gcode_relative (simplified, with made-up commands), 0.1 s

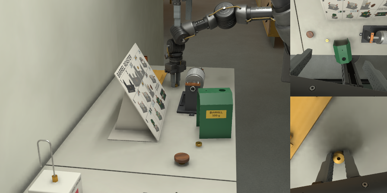R 679 -178 14, 1 0 -100, -42 -91 -1, 22. L 474 306 458, 0 0 -100, 0 -100 0, 110. Base. Camera 4 1678 754, 39 -84 -38, -91 -41 -3

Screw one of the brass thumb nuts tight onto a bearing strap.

T1 G91 G1 X0.1 Y0.1 Z13.9 A0.0 B0.0 C0.0 S18.6
